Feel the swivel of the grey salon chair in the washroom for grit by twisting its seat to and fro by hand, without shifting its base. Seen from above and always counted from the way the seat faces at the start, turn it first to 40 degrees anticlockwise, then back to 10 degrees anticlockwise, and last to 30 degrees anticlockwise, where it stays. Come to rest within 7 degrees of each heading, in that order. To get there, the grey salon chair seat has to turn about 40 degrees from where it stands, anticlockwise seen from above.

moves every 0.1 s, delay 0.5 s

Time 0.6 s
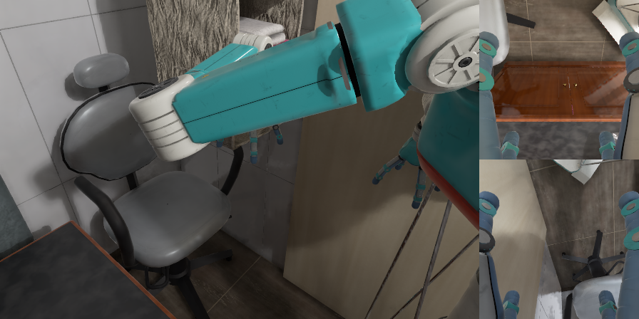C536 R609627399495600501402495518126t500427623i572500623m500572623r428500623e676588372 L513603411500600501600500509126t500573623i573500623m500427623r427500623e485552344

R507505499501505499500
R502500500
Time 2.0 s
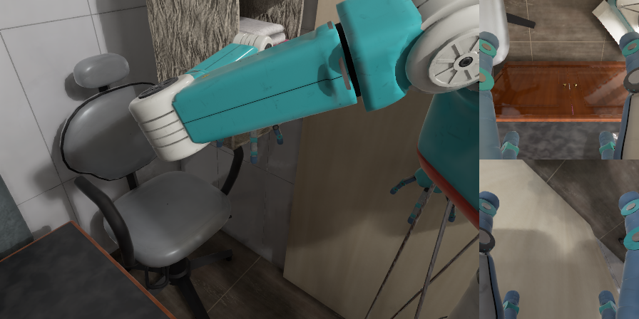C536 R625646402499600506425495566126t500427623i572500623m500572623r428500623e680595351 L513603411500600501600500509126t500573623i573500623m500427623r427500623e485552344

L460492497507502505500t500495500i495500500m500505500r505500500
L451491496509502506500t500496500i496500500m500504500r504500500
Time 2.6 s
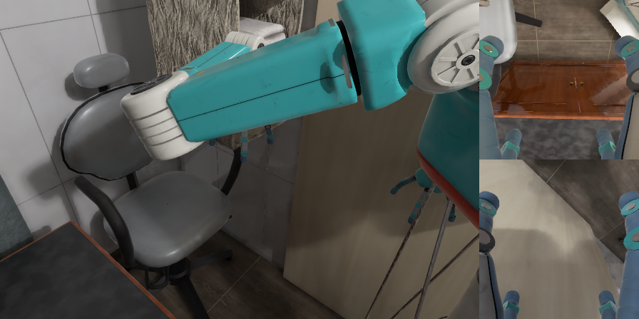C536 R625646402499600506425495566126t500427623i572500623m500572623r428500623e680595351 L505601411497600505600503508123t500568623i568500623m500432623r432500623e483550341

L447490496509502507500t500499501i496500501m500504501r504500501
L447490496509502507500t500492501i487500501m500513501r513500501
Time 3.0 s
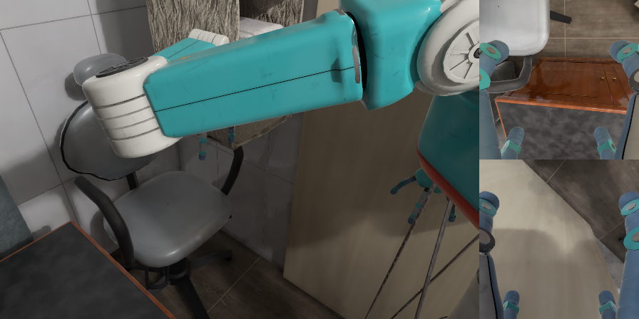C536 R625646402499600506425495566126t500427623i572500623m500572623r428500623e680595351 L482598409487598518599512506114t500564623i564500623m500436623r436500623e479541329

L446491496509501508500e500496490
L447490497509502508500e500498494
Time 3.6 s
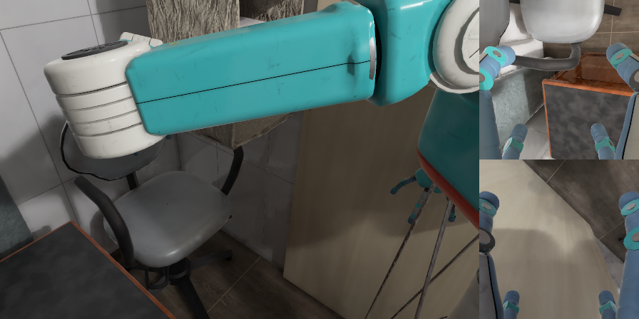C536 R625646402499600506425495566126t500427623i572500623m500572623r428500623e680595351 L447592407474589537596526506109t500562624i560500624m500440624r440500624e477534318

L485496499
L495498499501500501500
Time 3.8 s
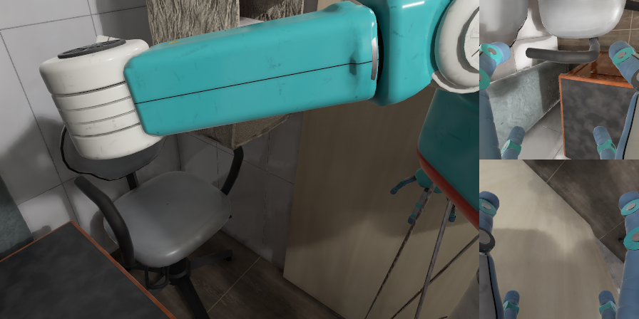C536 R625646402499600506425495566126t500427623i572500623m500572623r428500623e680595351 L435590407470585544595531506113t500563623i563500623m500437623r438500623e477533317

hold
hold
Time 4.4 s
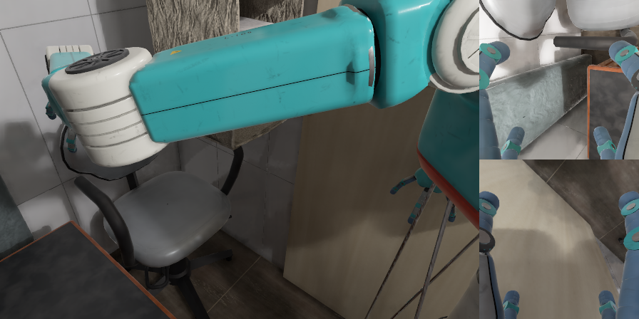C536 R625646402499600506425495566126t500427623i572500623m500572623r428500623e680595351 L418587406465578552592537507113t500564623i563500623m500437623r437500623e477536318

hold
hold
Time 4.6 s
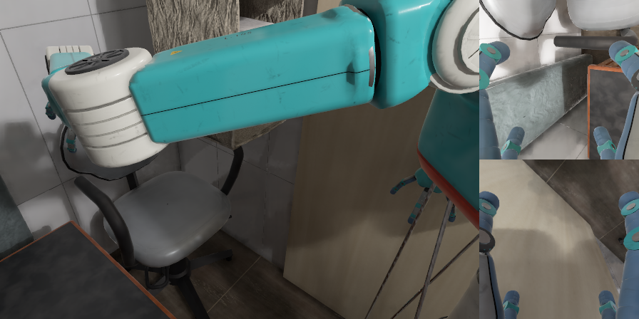C536 R625646402499600506425495566126t500427623i572500623m500572623r428500623e680595351 L418587406464578552592537507113t500564623i563500623m500437623r437500623e477536318

hold
R500503499e499504500 L500502500e501507500
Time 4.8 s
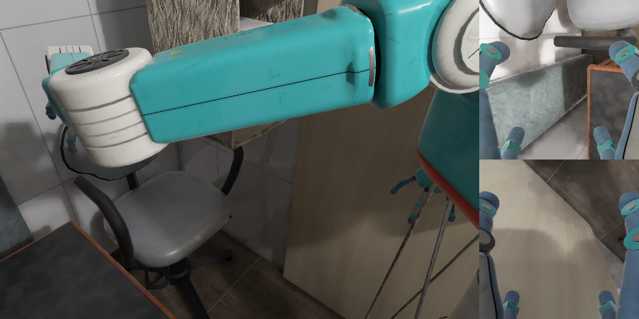C536 R625646402499600506425495566126t500427623i572500623m500572623r428500623e680595351 L418587406464578552592537507113t500564623i563500623m500437623r437500623e477536318

R500507499e499509500 L500507500e501514500
R500512500e500514500 L500513500e501519500
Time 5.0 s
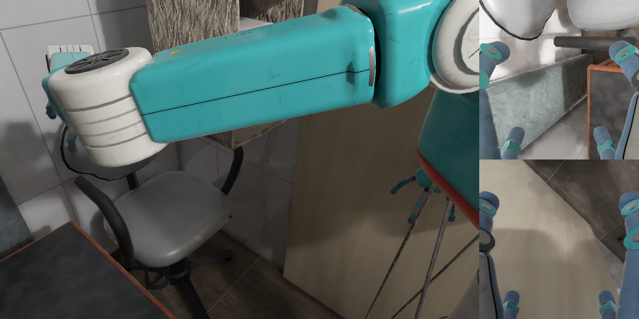C536 R625646402499600506425495566126t500427623i572500623m500572623r428500623e680595351 L419587406464578552592537507113t500564623i563500623m500437623r437500623e477536318

R500515500e500517501 L500515500e501522500
R500519500e500520500 L500519499e502526500
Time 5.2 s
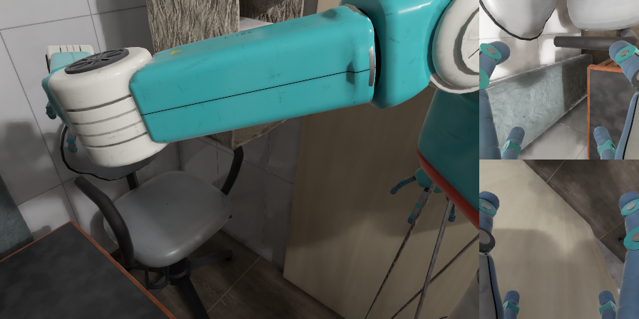C536 R625646402499600506425495566126t500427623i572500623m500572623r428500623e680595351 L419587406464578552592537507113t500564623i563500623m500437623r437500623e477536318

R500523500e500521500 L501523499e502528500
R500525499e500521500 L500525500e502529501
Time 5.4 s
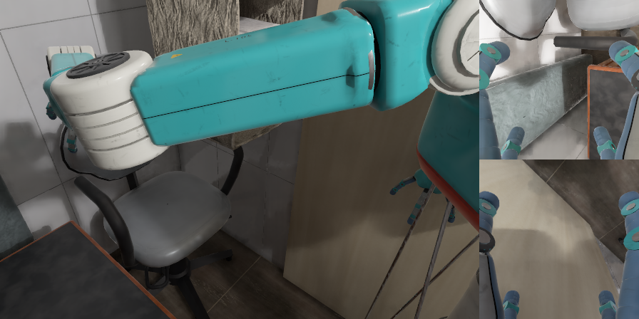C536 R625647402499600506425495566126t500427623i572500623m500572623r428500623e680595351 L419588406465578552592537507113t500564623i563500623m500437623r437500623e477537318

R500523499e500521500 L500522500e502527501
R501521500e500521500 L500521499e501525500
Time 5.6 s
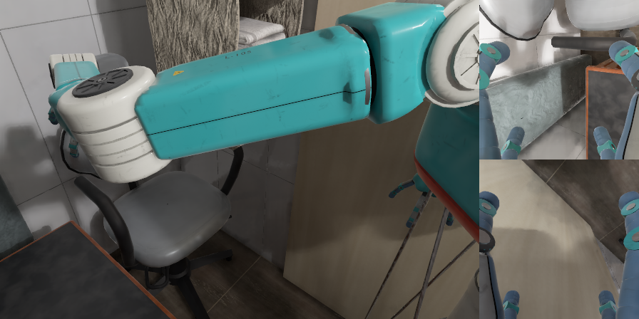C536 R625650402499600506425495566126t500427623i572500623m500572623r428500623e680598351 L419592406464578552592537507113t500564623i563500623m500437623r437500623e478541318

R501519500e500521500 L500520499e501523500
R500519499e500521501 L500520499e501523500
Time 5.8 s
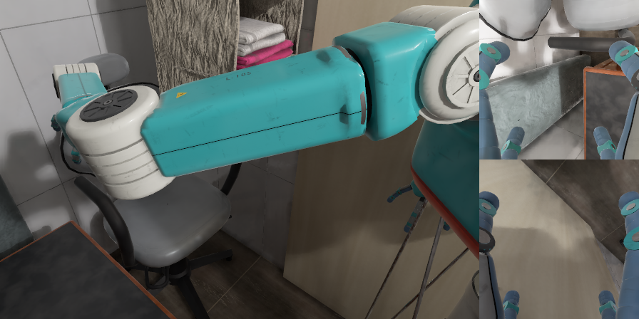C536 R625655402499600506425495566126t500427623i572500623m500572623r428500623e680603351 L419597406465578552592537507113t500564623i563500623m500437623r437500623e478546318

R500519499e500521501 L500519500e501523500
R500520500e500521501 L500519500e501524500
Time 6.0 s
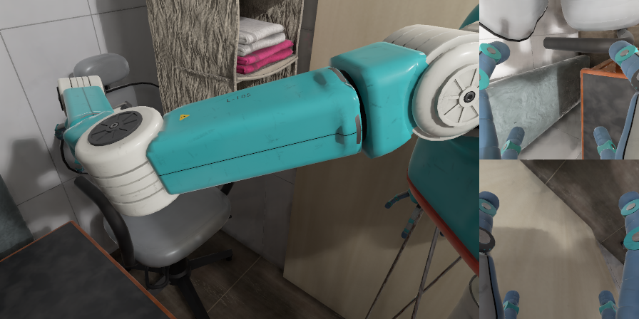C536 R625661402499600506425495566126t500427623i572500623m500572623r428500623e680607351 L419602406464578552592537507113t500564623i563500623m500437623r437500623e478552319

R500519500e500521500 L500518500e501523500
R500520500e500521500 L501520499e501524500
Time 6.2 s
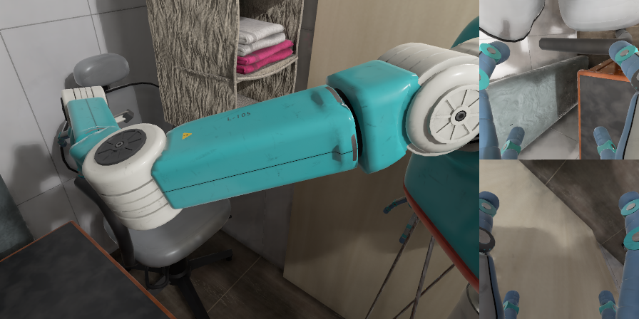C536 R625665402499600506425495566126t500427623i572500623m500572623r428500623e680612351 L419607406464578552592537507113t500564623i563500623m500437623r437500623e479558319

R500519500e500521500 L501520499e501523500
R500520500e500521500 L500521500e501524501
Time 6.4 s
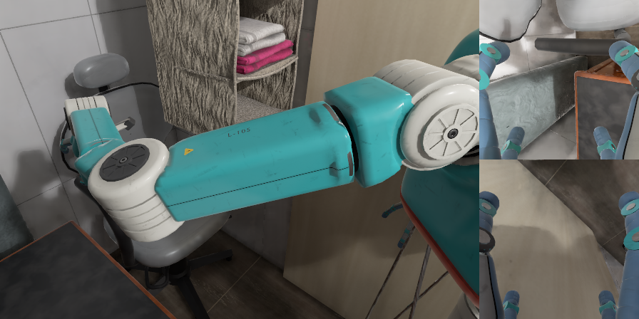C536 R625670402499600506425495566126t500427623i572500623m500572623r428500623e680616351 L419611406464578552592537507113t500564623i563500623m500437623r437500623e479563319

R500519500e500521500 L500519500e501523501
R500519499e500521500 L500518500e500522500
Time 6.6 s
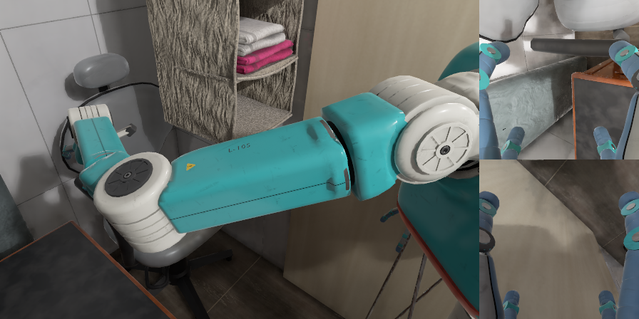C536 R625674402499600506425495566126t500427623i572500623m500572623r428500623e680621352 L419616406464578552592537507113t500564623i563500623m500437623r437500623e479568319

R500520499e500521500 L500519499e501523500
R500519499e500521501 L500519500e501523500
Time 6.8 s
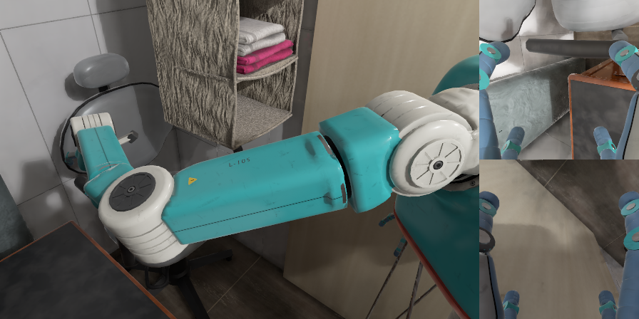C536 R625679402499600506425495566126t500427623i572500623m500572623r428500623e681625352 L419620406464578552592537507113t500564623i563500623m500437623r437500623e479573319

R500519500e500521501 L500520500e501523500
R500520500e500521500 L500520500e501523500
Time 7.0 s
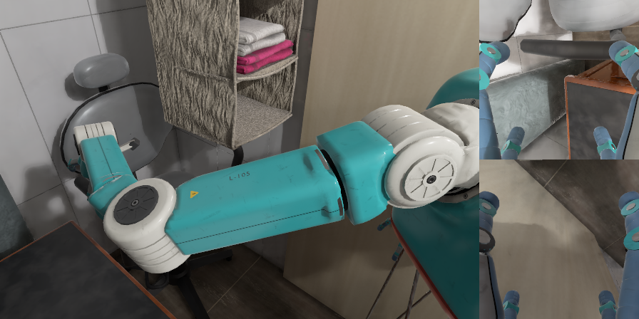C536 R625683402499600506425495566126t500427623i572500623m500572623r428500623e680630352 L419625406464578552592537507113t500564623i563500623m500437623r437500623e479578319

R500520500e500521500 L500520499e501523500
R500519499e500521500 L501519500e501523500
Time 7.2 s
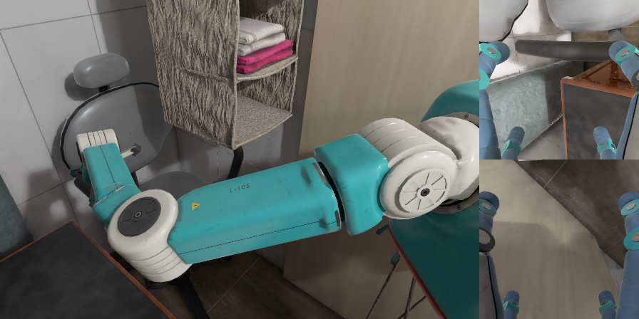C536 R625688402499600506425495566126t500427623i572500623m500572623r428500623e680634352 L419629406464578552592538507113t500564623i563500623m500437623r437500623e479583319

R500519500e500521500 L501520500e501524501
R501519500e500521501 L500519500e501523501
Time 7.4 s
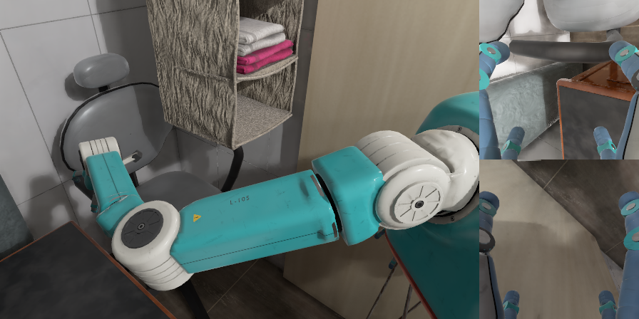C536 R625692402499600506425495566126t500427623i572500623m500572623r428500623e681639352 L419634406464578552592538507113t500564623i563500623m500437623r437500623e479588319

R500519500e500521501 L500518499e501523500
R500519499e500521500 L500519499e501524501
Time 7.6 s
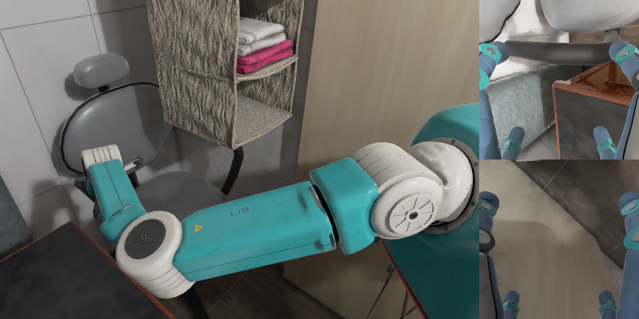C536 R625697402499600506425495566126t500427623i572500623m500572623r428500623e681643352 L419638406464578552592538507113t500564623i563500623m500437623r437500623e480593319

R500519499e500521500 L500519500e501524501
R500517500e500521501 L500517500e501523501
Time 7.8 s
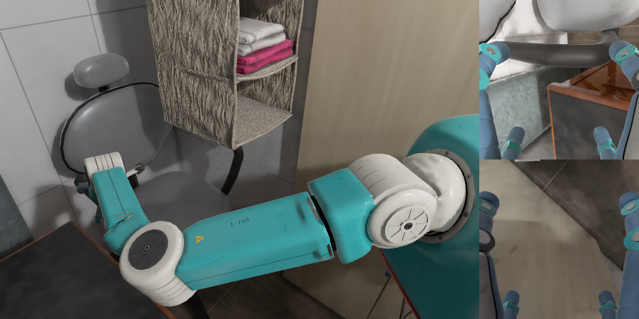C536 R625701402499600506425495566126t500427623i572500623m500572623r428500623e681648352 L419643406464578552592538507113t500564623i563500623m500437623r437500623e480598319

R501514500e500521501 L500514500e500521500
R501510500e500517501 L500510499e500518500
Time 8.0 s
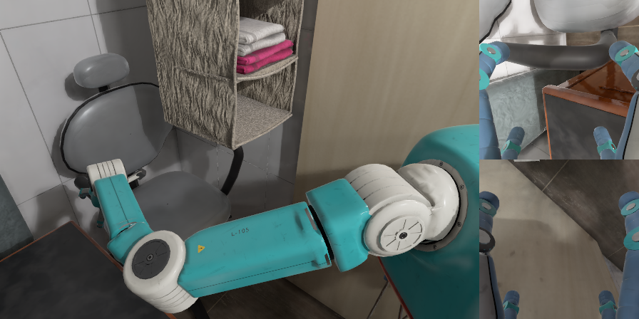C536 R625706402499600506425495566126t500427623i572500623m500572623r428500623e681652352 L419647406464578552592538507113t500564623i563500623m500437623r437500623e480603319

R500506500e500510500 L500505500e501513501
Le502507501
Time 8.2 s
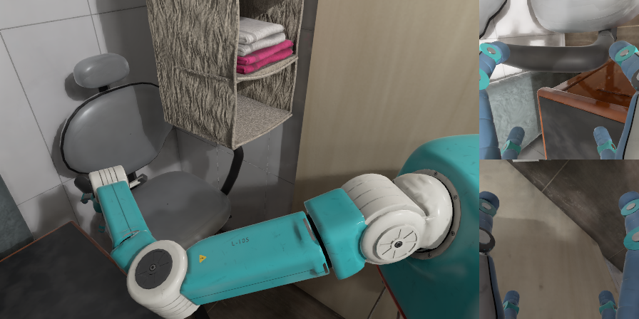C536 R625710402499600506425495566126t500427623i572500623m500572623r428500623e681657352 L419652406464578552592537507113t500564623i563500623m500437623r437500623e480608319

hold
hold
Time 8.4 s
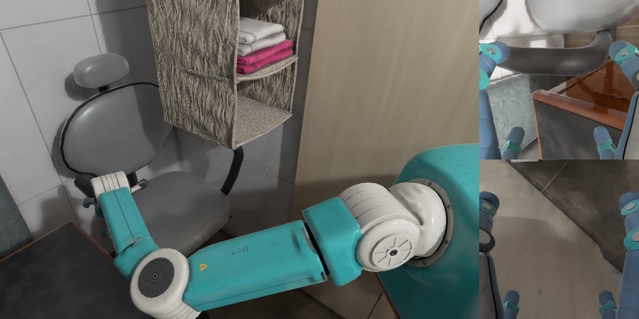C536 R625714402499600506425495566126t500427623i572500623m500572623r428500623e681661352 L419655406464578552592537507113t500564623i563500623m500437623r437500623e480613320

hold
hold
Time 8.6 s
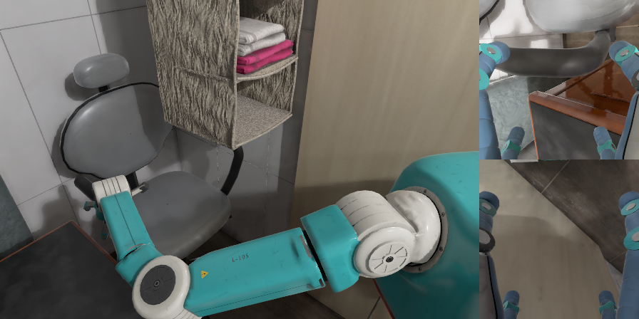C536 R625716402499600506425495566126t500427623i572500623m500572623r428500623e681666352 L419657406464578552592538507113t500564623i563500623m500437623r437500623e480617320

L495509508t500493500i495500500m500505500r505500500
L490519517t500486500i488500500m500512500r512500500
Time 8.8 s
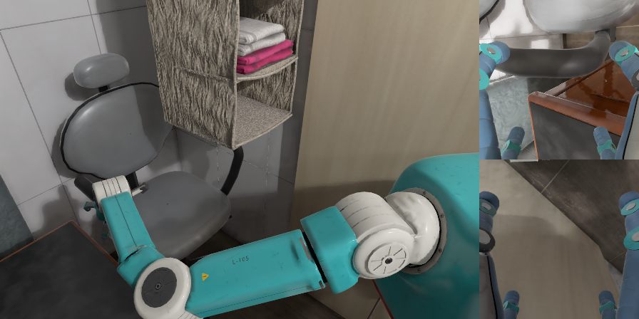C536 R625716402499600507425495566126t500427623i572500623m500572623r428500623e681666352 L419657406464578552592538507113t500564623i563500623m500437623r437500623e481618320

L486527523t500488500i488500500m500512500r512500500
L486527524t500492500i488500500m500512500r512500500
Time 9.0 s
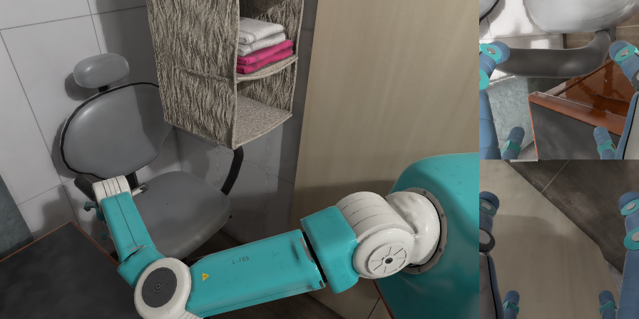C536 R625716402499600506425495566126t500427623i572500623m500572623r428500623e681666352 L419657406464578552592538507113t500564623i563500623m500437623r437500623e481618320

L489524520i488500500m500512500r512500500
L491519514500501500500t500497500i488500500m500512500r512500500
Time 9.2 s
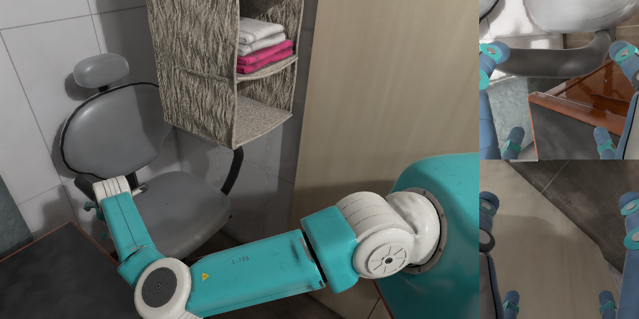C536 R625716402499600506425495566126t500427623i572500623m500572623r428500623e681666352 L418658406464578552592538507113t500563623i563500623m500437623r437500623e481618320

L495510506t500495500i488500500m500512500r512500500
Lt500493500i488500500m500512500r512500500
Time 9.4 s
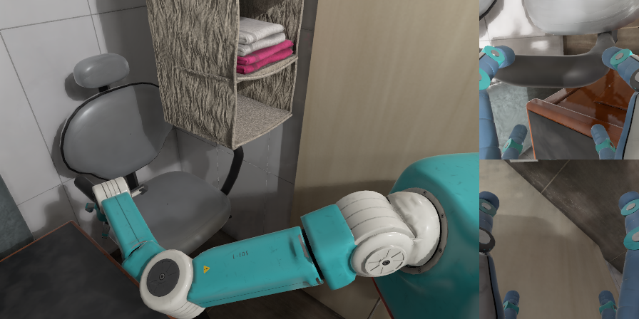C536 R625716402499600506425495566126t500427623i572500623m500572623r428500623e681666352 L416663411465578552592537507097t500554623i556500623m500444623r444500623e481620326

Lt500492500i488500500m500512500r512500500
Lt500488500i501500500m500510500r510500500
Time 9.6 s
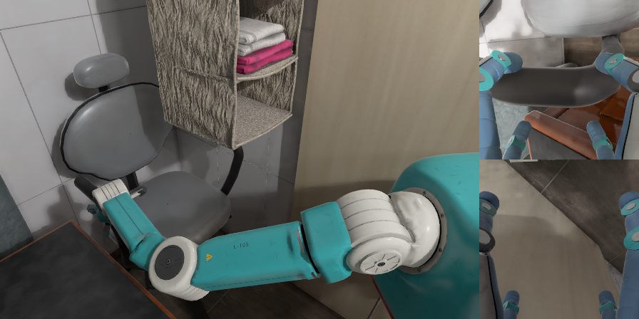C536 R625716402499600506425495566126t500427623i572500623m500572623r428500623e681666352 L413669416465578552593537507086t500550623i549500623m500451623r451500623e482622335

Lt500488500m500499500r499500500
L501499500t500494500i497500499m500502499r502500499
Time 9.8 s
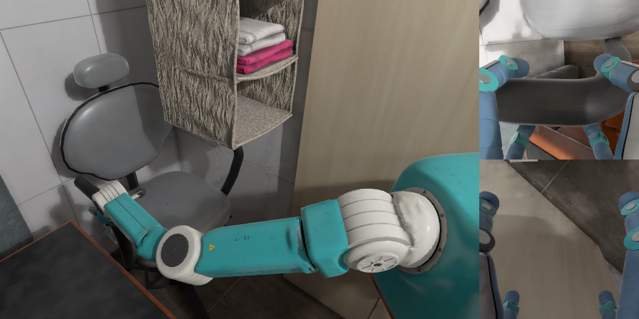C536 R625716402499600506425495566126t500427623i572500623m500572623r428500623e681666352 L411673419465578552593537506077t500548623i542500623m500458623r458500623e484623342

L502499500500499500500t500489497i476500493m500521493r520500493
L508499498500496500500t500478491i461500483m500539481r538500481
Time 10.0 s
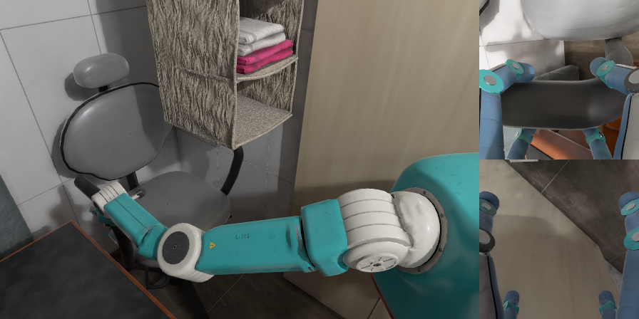C536 R625716402499600506425495566126t500427623i572500623m500572623r428500623e681666352 L411673419465578552593537506066t500544623i537500624m500464623r464500623e484623344

L518499496500493500500t500469485i453500473m500547470r546500470
L532498495500489500500
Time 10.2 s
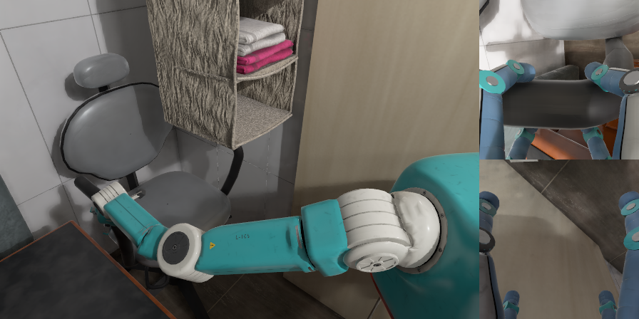C536 R625716402499600506425495566126t500427623i572500623m500572623r428500623e681666352 L411673418465578552593537506059t500538624i538500624m500466624r467500624e484623344

L541498495500486500500m500544471
L546497497501484500500t500472487i457499474m500543472r543499472
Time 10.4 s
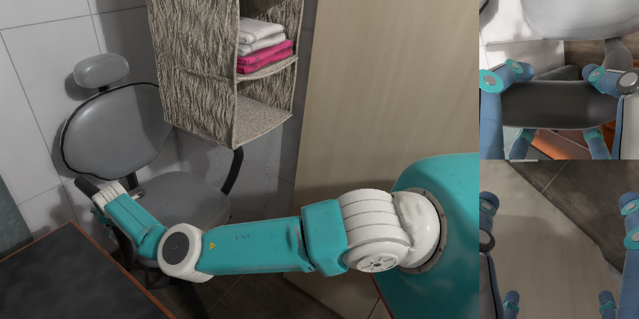C536 R625716402499600506425495566126t500427623i572500623m500572623r428500623e681666352 L411673419465578552593537507058t500537624i537500623m500465624r466500624e484623344

L546496498501484500500i458499474r541499473
L544490498500484501500i465500477m500535475r533500477
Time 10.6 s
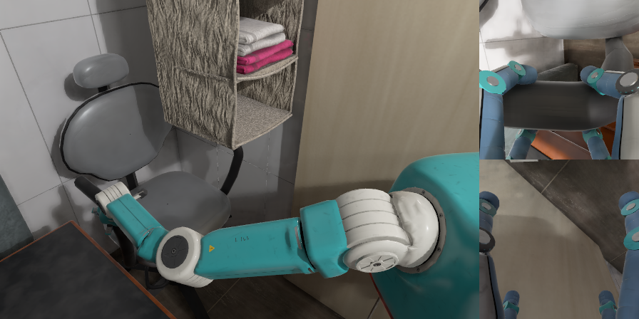C536 R625716402500600506425495566126t500427623i572500623m500572623r428500623e681666352 L412674418463578551592538510053t500534623i535500623m500468623r469500623e484623342

L543486497500485502500t500481491i473500481m500528480r526500481
L544486500500485502500t500482493i474500483m500527482r525500483
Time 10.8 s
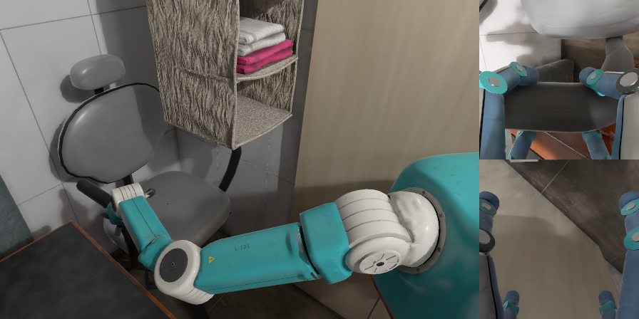C536 R625716402500600506425495566126t500427623i572500623m500572623r428500623e681666352 L419674417458578547591538518051t500533622i533500623m500469623r470500623e484626335

L544486503500485502500t500483493i475500484m500526482r524500483e510512512
L544486506500485502500
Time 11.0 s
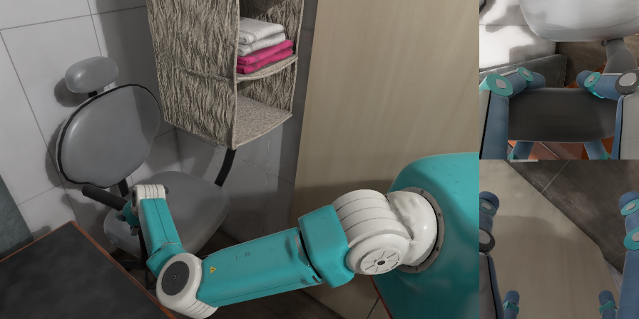C536 R624717403500600506425496566126t500427623i572500623m500572623r428500623e681666352 L429676419454578542589536529035t500528620i522500620m500480620r482500619e486629331

L543485508500485502500t500484494i476500485m500525483r523500484
L536485507500488502500m500525484r523500485
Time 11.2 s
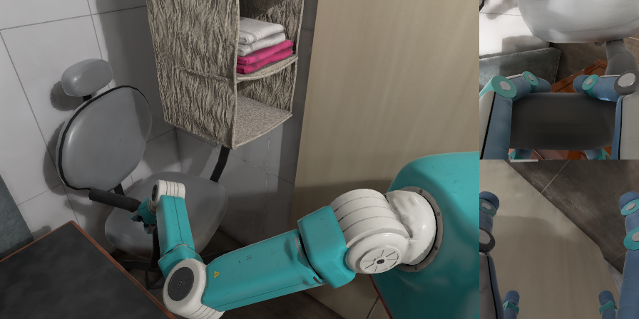C536 R624716403500600506425496566126t500427623i572500623m500572623r428500623e681666352 L437677419450579536585536539031t500526619i520500619m500482619r484500619e488633331

L527485504500492503500i477500485r522500485
L515485499t500484494m500524484
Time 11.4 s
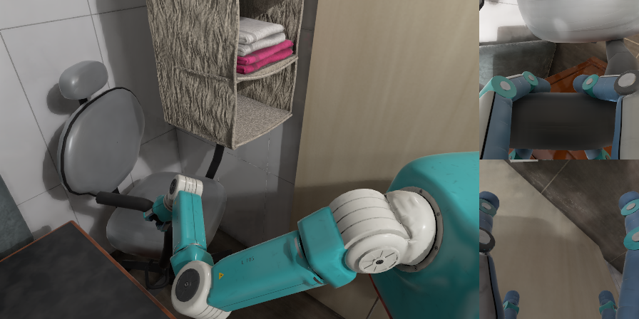C536 R624716403500600506425496566126t500427623i572500623m500572623r428500623e681666352 L446677421446579530580536549031t500526619i520500619m500482619r484500619e491637333

hold
Lt500485495i477500487m500524485r521500486
